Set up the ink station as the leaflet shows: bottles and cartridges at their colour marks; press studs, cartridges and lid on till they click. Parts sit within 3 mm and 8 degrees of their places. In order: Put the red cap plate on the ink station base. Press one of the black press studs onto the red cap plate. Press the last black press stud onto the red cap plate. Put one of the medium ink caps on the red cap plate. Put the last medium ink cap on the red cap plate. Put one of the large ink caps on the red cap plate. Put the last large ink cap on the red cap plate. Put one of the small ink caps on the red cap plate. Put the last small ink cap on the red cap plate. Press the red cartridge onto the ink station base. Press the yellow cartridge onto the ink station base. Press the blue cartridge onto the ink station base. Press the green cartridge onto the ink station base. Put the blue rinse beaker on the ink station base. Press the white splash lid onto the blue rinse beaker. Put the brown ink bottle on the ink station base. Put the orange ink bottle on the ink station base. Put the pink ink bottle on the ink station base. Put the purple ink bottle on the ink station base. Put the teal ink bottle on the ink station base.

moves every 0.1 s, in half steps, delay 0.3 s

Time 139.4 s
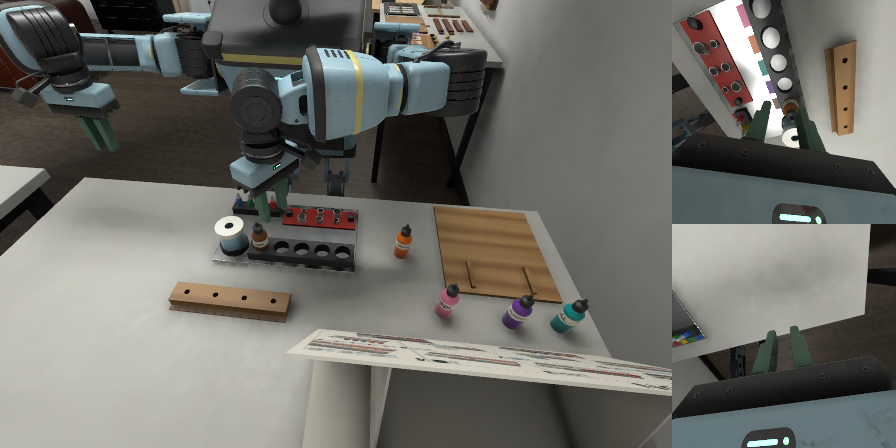C546 R379601404500600500401500515019e331570459 L480609364500600500443500418035e553555386

L603498501500500498500e586502535
L603500501e582506539
L602502503e581514543
L602502503e578512548
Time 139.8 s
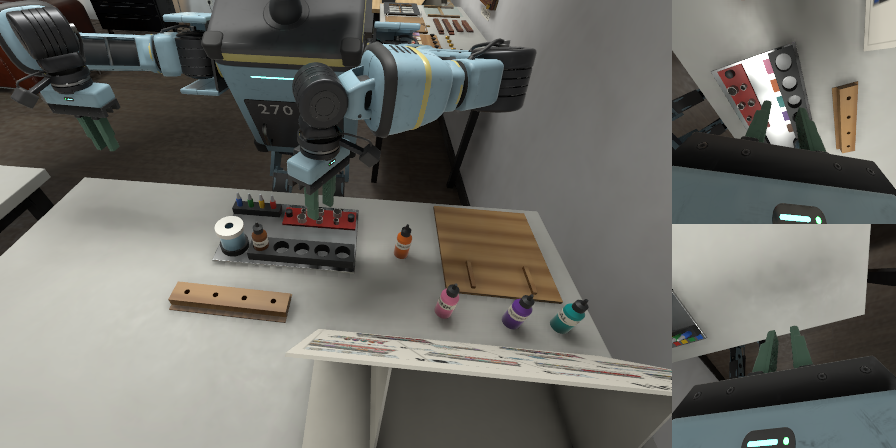C546 R379601404500600500401500515019e331570459 L502608364500600500443499418035e573556392

L602506503
L599508501500502498500
L591512502
L568518501
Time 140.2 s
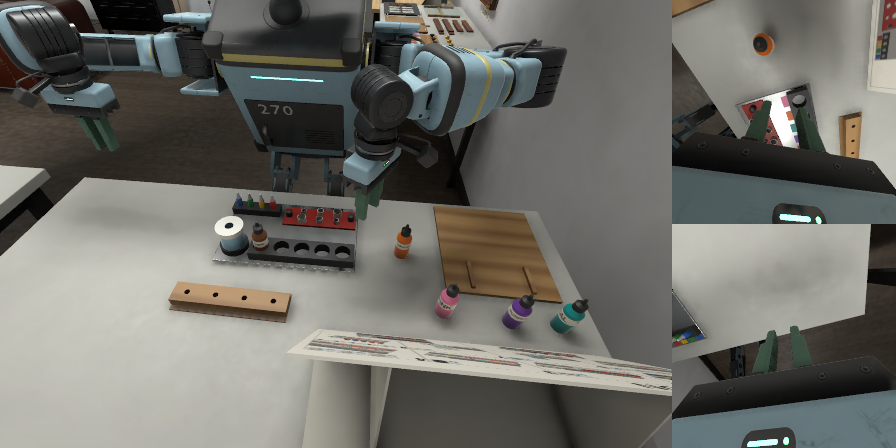C546 R379601404500600500401500515019e331571459 L524609365500600500443500418035e590559402

L544522502
L520516501
hold
hold
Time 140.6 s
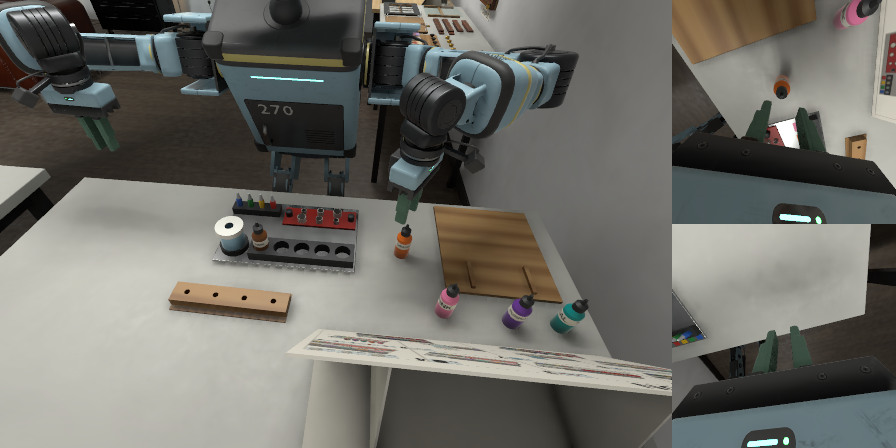C546 R379601404500600500401500515019e331571459 L539613366500600500442500419035e600563411

hold
L498514500
L498528500
L498536500
L498536500e502508500
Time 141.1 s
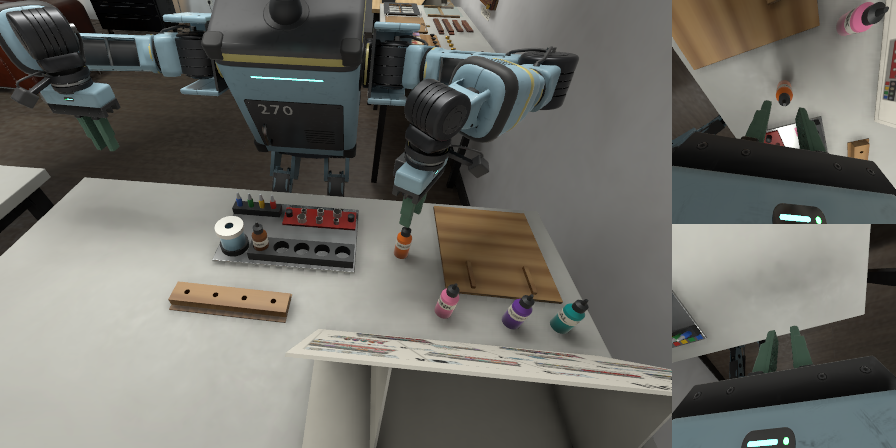C546 R379601404500600500401500515019e331570459 L539614366500600500442500419035e600564411

L500534500e502508500
L500526500e502508500
L500516500e504504502
hold
